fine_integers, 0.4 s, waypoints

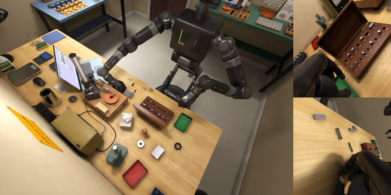R 526 -287 760, 23 26 -94, -65 76 5, 9, tips 17 30 107, 18 65 108, 6 44 75, -10 40 66, -21 39 60. L 392 196 891, 0 0 -100, -94 35 0, 11, tips 15 -28 125, 15 -65 125, 6 -44 74, -10 -40 66, -21 -39 60. Base. Camera 943 254 1712, -45 -30 -84, -60 80 4
52595,-28653,76026,-9590,26499,2463,932,1732,2974,10674,1786,6454,10822,630,4357,7451,-1002,3981,6635,-2100,3910,5954,39225,19594,89064,-17941,25762,24,1096,1509,-2844,12472,1508,-6508,12530,607,-4370,7416,-978,-4023,6626,-2122,-3914,5960,0,0,0

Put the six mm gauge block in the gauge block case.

52567,-28652,75643,-9587,26503,2438,401,1705,3507,10619,1784,5964,10810,568,4388,7395,-1012,3982,6648,-2132,3938,5981,39188,19611,89077,-17934,25755,27,1121,1477,-2822,12446,1473,-6569,12536,593,-4361,7441,-979,-4022,6635,-2096,-3904,5992,19,12,3
